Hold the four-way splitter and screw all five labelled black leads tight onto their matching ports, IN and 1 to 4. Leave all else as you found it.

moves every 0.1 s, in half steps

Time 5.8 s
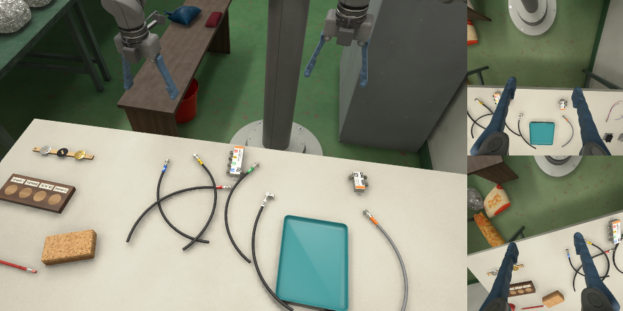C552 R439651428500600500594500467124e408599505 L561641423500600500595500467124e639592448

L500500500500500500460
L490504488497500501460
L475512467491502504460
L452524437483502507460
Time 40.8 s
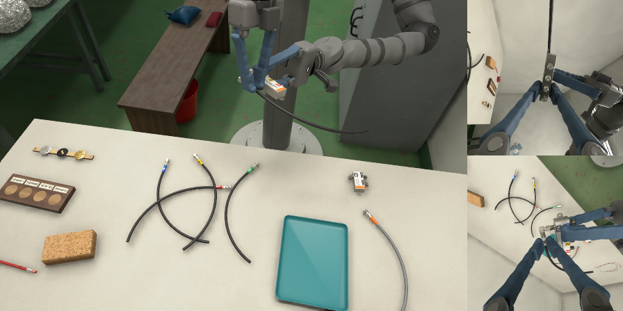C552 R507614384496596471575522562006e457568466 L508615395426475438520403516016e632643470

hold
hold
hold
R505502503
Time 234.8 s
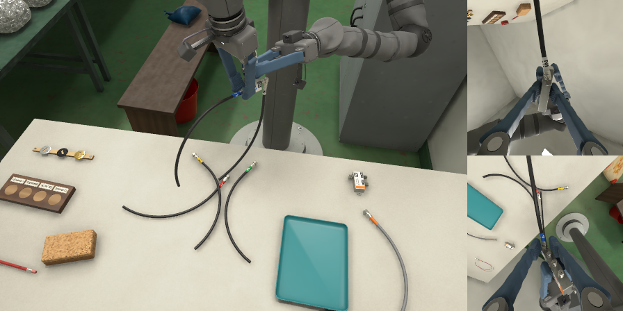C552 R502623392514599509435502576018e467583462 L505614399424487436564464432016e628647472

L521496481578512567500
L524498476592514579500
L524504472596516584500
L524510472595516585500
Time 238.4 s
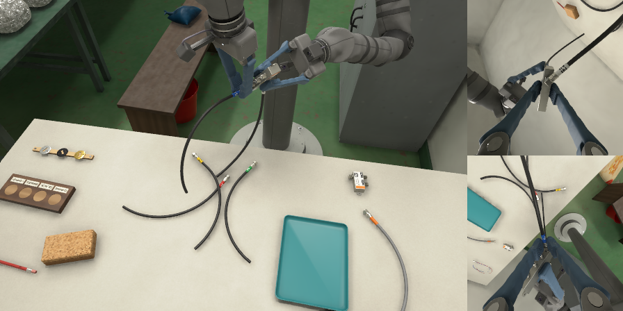C552 R501623392512599511435499576008e469581462 L511615393425487435547560435016e622656481

L496494503492500494500
L495490506476498481500
L494486508470498475500
hold
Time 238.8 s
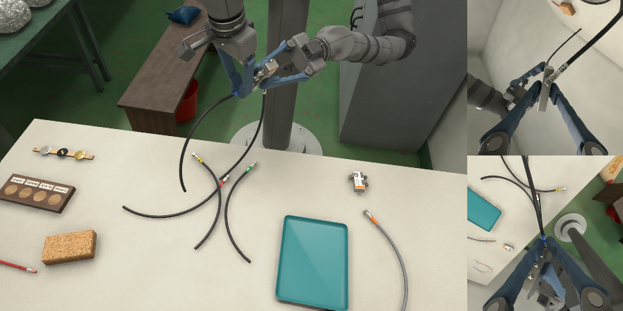C552 R501622392512599511435499576008e469581462 L510614394425487435552548430016e623655480

L496492503
L497494501495500497500
hold
hold
hold
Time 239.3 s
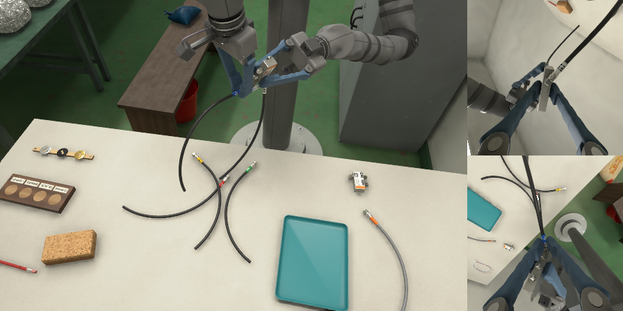C552 R501622392512599511435500576008e469581462 L510614394425487436554544428016e624654478

R500500500
hold
L500498500
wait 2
R500500500
hold
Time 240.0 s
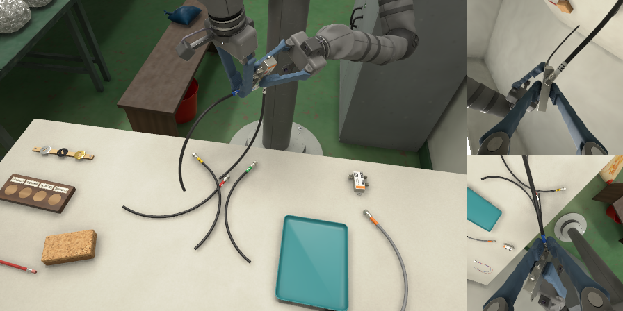C552 R501622392512599511435499576008e469581462 L510614394425487436554544428016e624654478

hold
hold
R500500500500500500510
hold
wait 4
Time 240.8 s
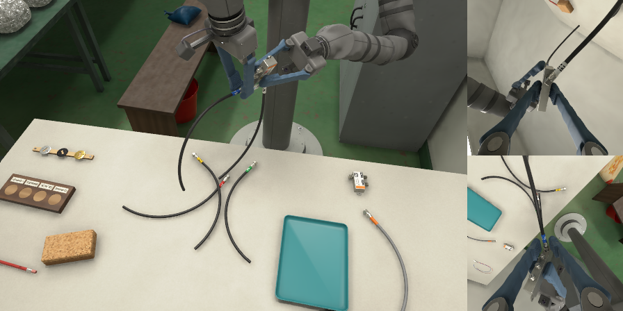C552 R501622392512599511435499576018e469581462 L510614394425487436554544428016e624654478

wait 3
R502504501
R502506501501500498500
R502508501
R502504501
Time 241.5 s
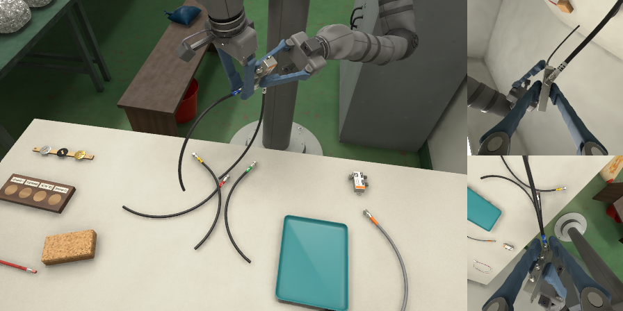C552 R501623392513598512435500576018e469581462 L510614394425487436554544428016e624654478

hold
hold
hold
R500500500500500500482
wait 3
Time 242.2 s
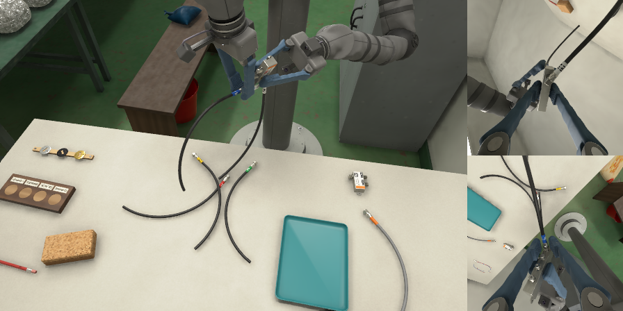C552 R501623392513598512435500576013e469581462 L510614394425487436554544428016e624654478

hold
hold
hold
hold
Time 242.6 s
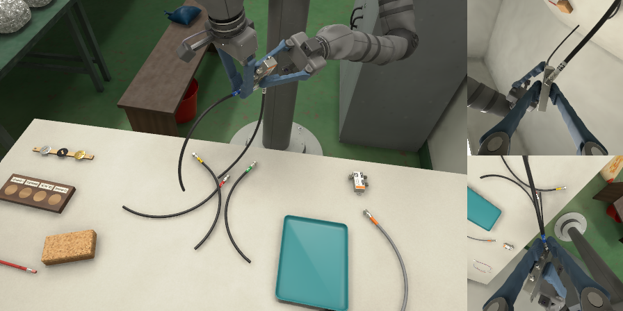C552 R501623392513598512435500576010e469581462 L510614394425487436554544428016e624654478

L499498502496500498500
L495496506482498486500
L492494512468496475500
L492494512468496475500
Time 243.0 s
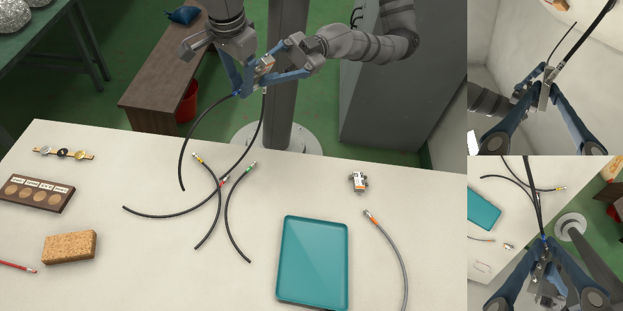C552 R501623392513598512435499576010e469581462 L509613395425487436558533426016e624653478

L494494508478498482500
L498496504
L499498502495500497500
hold
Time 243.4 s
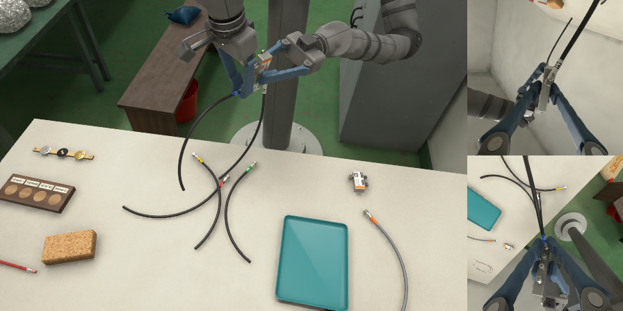C552 R501623392513598512435500576010e469581462 L509613395424487436560524424016e625652477

hold
hold
L495496504486498488500
L493496510470496475500
